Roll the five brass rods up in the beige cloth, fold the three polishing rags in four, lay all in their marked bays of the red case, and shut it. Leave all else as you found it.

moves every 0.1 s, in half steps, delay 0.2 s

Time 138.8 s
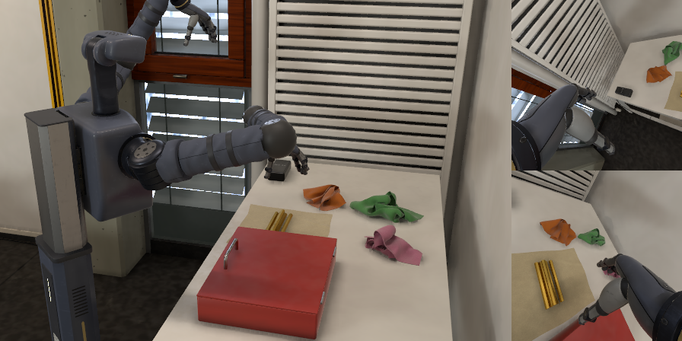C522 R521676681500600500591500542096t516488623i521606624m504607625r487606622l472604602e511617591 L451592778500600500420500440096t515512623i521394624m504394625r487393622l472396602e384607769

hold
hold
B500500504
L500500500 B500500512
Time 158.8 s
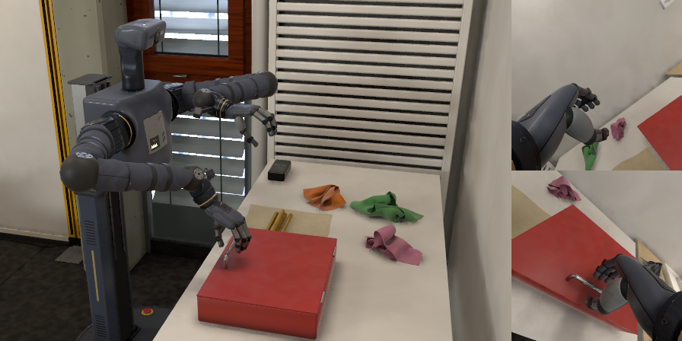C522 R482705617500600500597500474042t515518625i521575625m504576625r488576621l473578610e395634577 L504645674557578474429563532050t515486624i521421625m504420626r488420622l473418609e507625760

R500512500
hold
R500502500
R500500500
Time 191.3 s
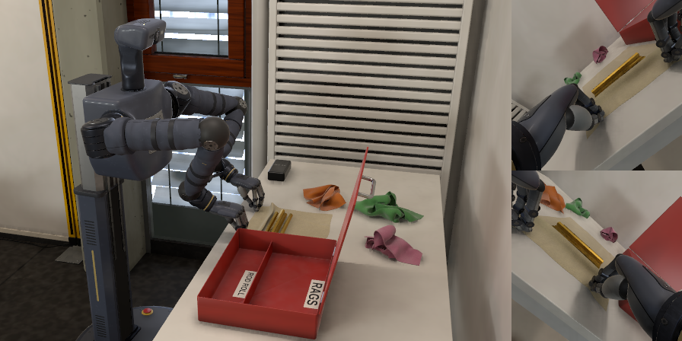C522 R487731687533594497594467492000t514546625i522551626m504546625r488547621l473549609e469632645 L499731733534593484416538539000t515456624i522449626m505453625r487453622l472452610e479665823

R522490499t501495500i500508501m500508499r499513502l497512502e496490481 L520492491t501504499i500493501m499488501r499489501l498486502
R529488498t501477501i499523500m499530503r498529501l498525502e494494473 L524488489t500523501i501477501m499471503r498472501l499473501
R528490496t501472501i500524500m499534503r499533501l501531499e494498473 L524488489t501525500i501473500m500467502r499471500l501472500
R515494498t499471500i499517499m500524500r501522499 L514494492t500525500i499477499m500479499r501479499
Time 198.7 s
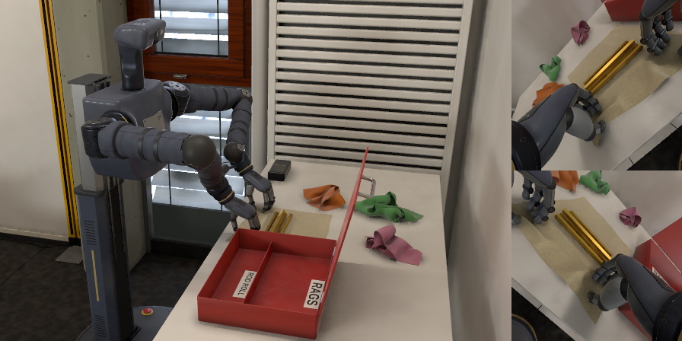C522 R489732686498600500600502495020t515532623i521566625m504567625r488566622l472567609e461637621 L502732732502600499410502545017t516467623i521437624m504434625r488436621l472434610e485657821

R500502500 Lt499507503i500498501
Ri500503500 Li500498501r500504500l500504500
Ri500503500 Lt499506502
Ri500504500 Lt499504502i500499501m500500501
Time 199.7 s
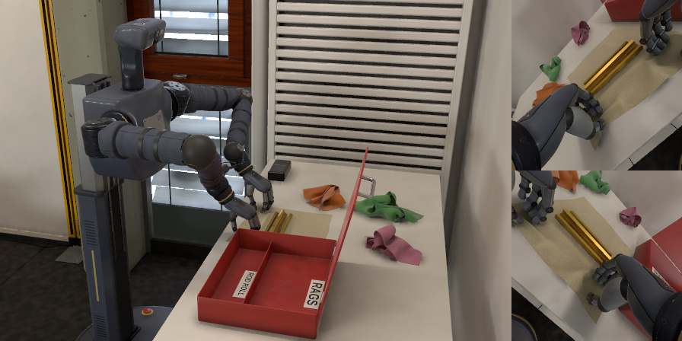C522 R489732686498600500600502495028t515526624i521569625m504568625r488568622l472570609e461637621 L502732732502600499411502545013t515468623i521440625m504439625r488444621l472441609e485657821

R500498500e495514491 Lt502485495i500509497m500505498r500501500l500501500
R500496500e494512485 L500504500t502483494i500510497m500505498
R500494500i500499499e494512490 Lm500504499
Ri500498499 Lr500501500l501501500
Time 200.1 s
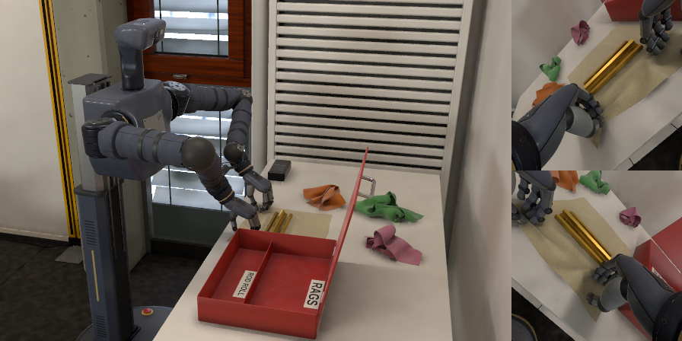C522 R489732686498600500600502496028t515526624i521570626m504568625r488568622l472570609e460638620 L502732732502600499411502545000t516459621i521445623m504442624r488444621l472442609e485657821

Lt501493497i499505498r500502500l501502500
Lt500496500i499504499m500500501
Lt500500501i499503500m500499501l500502500
Lt500503501i500501500r500501500
Lt500503501i500501500m500500501r500502500l500502500
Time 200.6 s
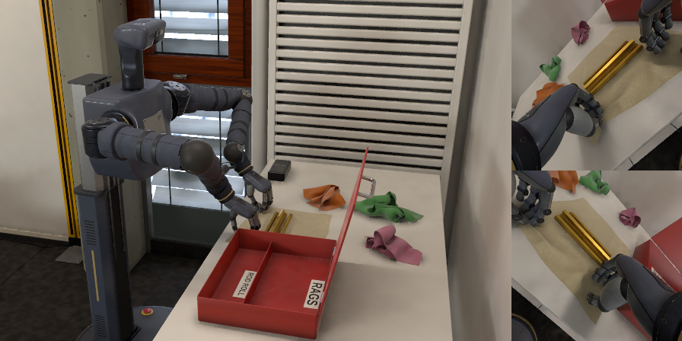C522 R489731686497600500600502495027t515526624i521568625m504568625r488568622l472570609e459640619 L502732732502600498411503545000t516458621i521445624m504445624r488447621l473445609e485657821

Rt500495500i500505500m500505500r500505500l500505500 Lt500501501i500502500
Rt500487500i500513500m500513500r500513500l500513500 Lt501493499i500505499m500502500
R498500501501500497500t500486500i500514500m500514500r500513500l501511500 Lt502486495i500508497m500504499
Rr500510500l501507500 Lt502484493i499510496m500505498r500501500l500501500
R497502499l500504500 Lt502484493r500502500l500502500
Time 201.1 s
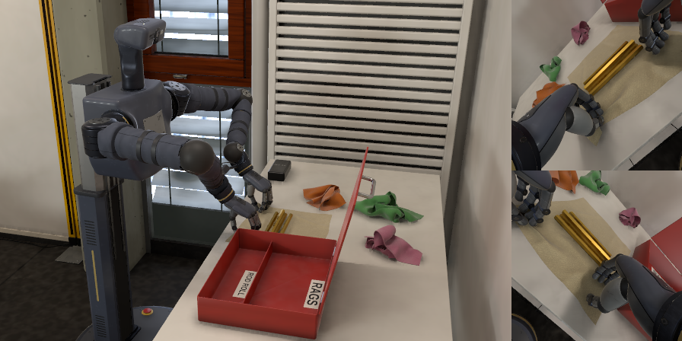C522 R489731686498600500600502495037t515521624i521573625m504573625r488573622l472575609e459640619 L502732732502600498411503545000t516460623i521446625m504445625r488448621l473447609e485657821

R499504498 Lt502485494
R500506500
R500508500 Li500511496m501502499
R500506500
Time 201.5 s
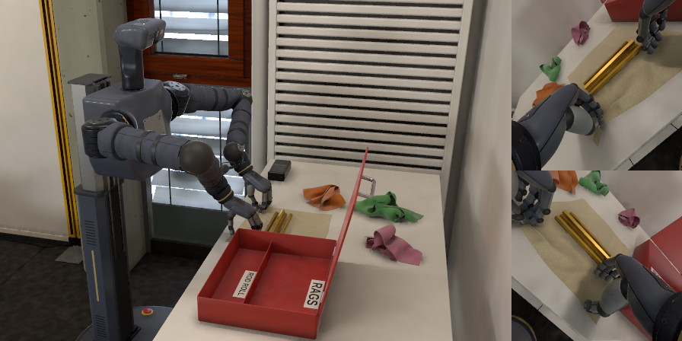C522 R489731686499600500600501495056t515511624i521582625m504583625r488583622l473584609e459640618 L502732732502600498411503545000t515458622i520446625m504449623r488450621l473448609e485657821

R500504500 Lt502485494
R500504500500500500500 Lm500503499r500501500
Rm500500501
hold
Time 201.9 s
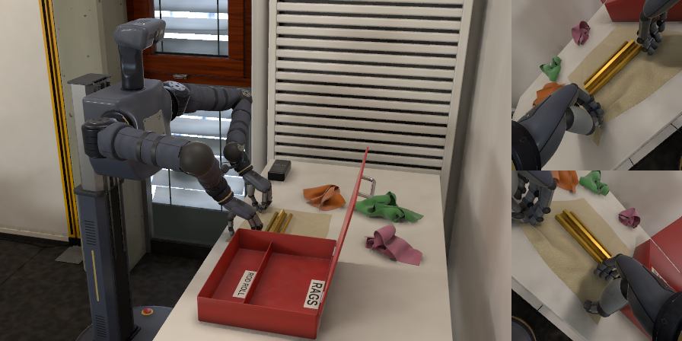C522 R489732686499600500600501495056t515511624i521582625m504582625r488583622l473585609e459641619 L502732732502600498411503545000t515458622i521446625m505448623r488450621l473449609e485657821

Rt500505500i500496500m500496500r500496500l500496500 Li499512496l500501500
Rt500507500i500497500m500499500r500494500l500494500
Rt501514499i500493500m500497500 Lt502484494
Rt501521497i499489499m500495500r500496500l500496500 Lt502484493m500503499
Rt501520496i499488499m500493499r500497500l500497500 Lr500501500
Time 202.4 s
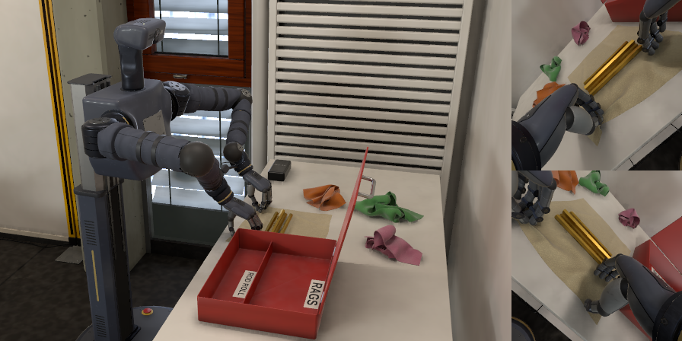C522 R489732686500600500600500495051t515514624i521580625m504581625r488580622l473581609e459641619 L502732732502600498411503545000t515458623i521446625m504449624r488451621l472449609e485657821

Rt500512498m500493500r500495500l500495500 Li499512495l500501500
Rt500502500m500494500r500493500l500494500 Lt502483493
Rt499496502r500493500l500494500
Rt499494502i500496500r500494500l500495500
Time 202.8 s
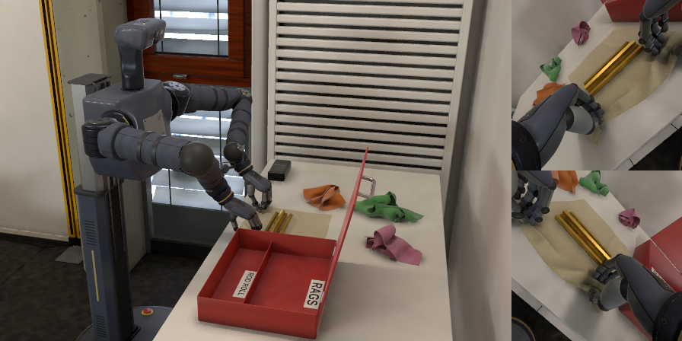C522 R490732686500600500600500496023t516535621i521573625m504574624r488575622l473576609e459641619 L502732732502600498411503545000t515458623i521446625m504449624r488452621l472450609e485657821

Rl500496500 Lm500504498
Rt500496501m500499500r500497500l500497500
Rt500497501i500497500
Rt500497501
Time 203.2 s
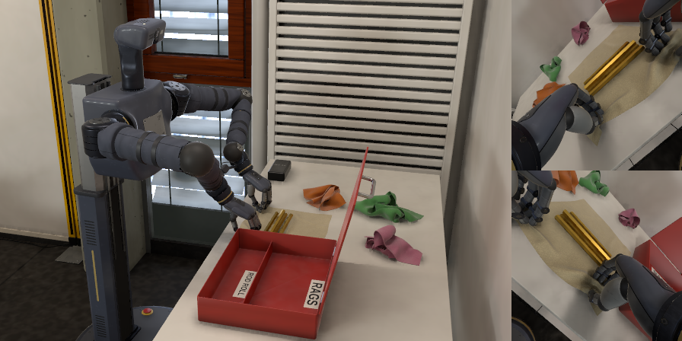C522 R489732686500600500600500496026t515531623i520572625m504571625r488567622l472569609e459641619 L502732732502600498411503545000t515458623i521446625m504449624r488452621l472451609e485657821

Rl500499500
Rt500498500i500498499r500501500l500501500
Rt500496501i500499500m500501501r500504500l500504500
Rt500494500i500501500m500502500r500507500l500507500
Rm500502500r500507500l500507500
Rt500495500m500502500l500504500
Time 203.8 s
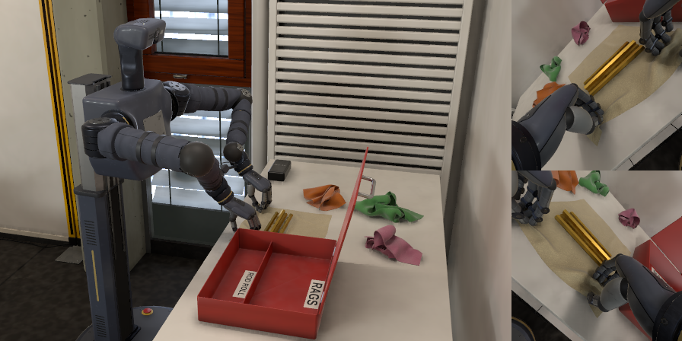C522 R489732686500600500600500495031t515526624i521572625m504571625r488568622l472570609e459641619 L502732732502600498411503545000t515458623i521446625m503449624r488452621l472451609e485657821

Rt500496500i501500500
Rt500498500
hold
hold
Rt500505500i500495500m500495500r500495500l500496500
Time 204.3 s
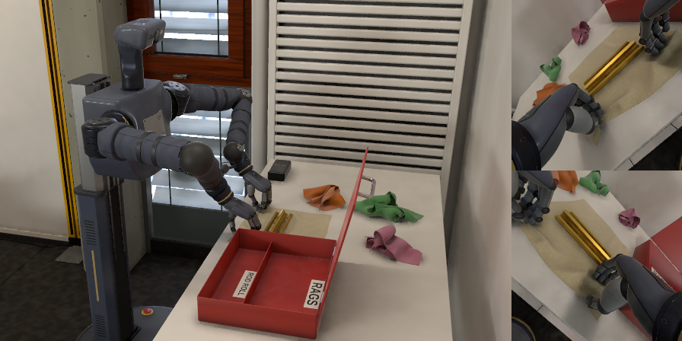C522 R489732686500600500600500495038t515520624i521573625m504573625r488573622l472575609e459641619 L502732732502600498411503545000t515458623i521446625m503449624r488452621l472451609e485657821

hold
Rl500496500
Rt500503500m500499500r500495500l500495500
Rt501511497i499492498m500498499r500495500l500495500
Rt502519495i499487497m500495499l500495500
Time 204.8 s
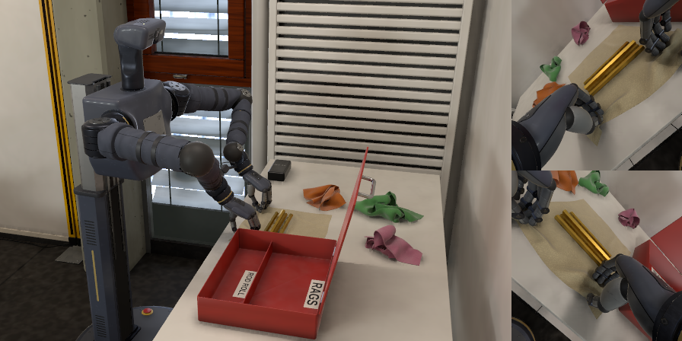C522 R490732686500600500600500495030t515525624i521572626m504568625r488569622l472571609e459641619 L502732732502600498411503545000t515458623i521446625m503449624r488452621l472451609e485657821

Rt502519495i499486497
Rm500495499r500498500l500498500
Rt500502500i500496500r500497500l500497500
Rt499495502i500501501m500498500r500496500l500496500
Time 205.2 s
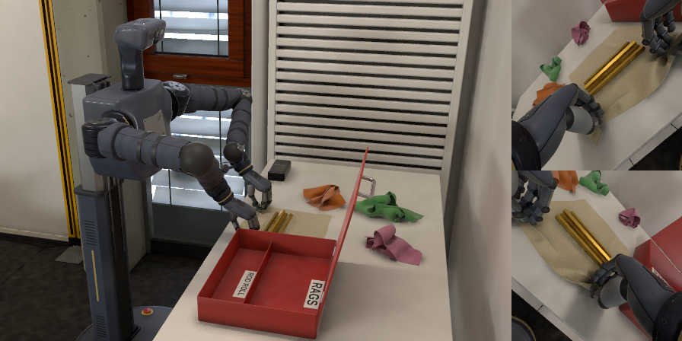C522 R489732686499600500600501496004t517542620i520560623m504564624r488564622l472566609e459641619 L502732732502600498411503545000t515458623i521446625m503449624r488452621l472451609e485657821

Rt499492503i500502501m500499501r500496500l500496500
Rt499492503r500497500l500497500
Rr500498500
Rt499496502i501502501r500498500l500499500
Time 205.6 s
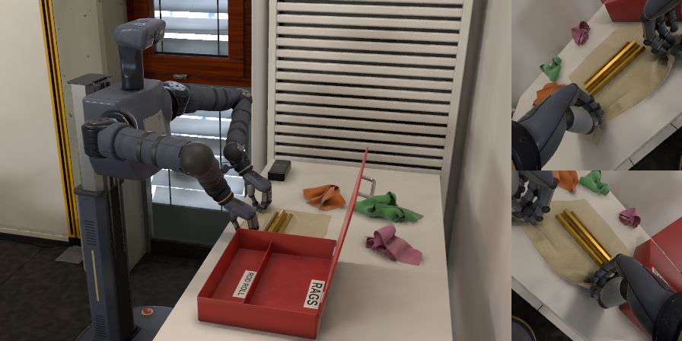C522 R489732686499600500600501496007t516538622i520559624m504562624r488560622l472561609e459641619 L502732732502600498411503545000t515458623i521446625m503449624r488452621l472451609e485657821

Rl500499500
Rt500498501
Rr500499500l500498500
hold
Rt500501499i500499500m500498500
Rt500507498i500496500m500497500
Rt501514495i499493498m500495499
Rt501515495i499492498m500495499r500499500
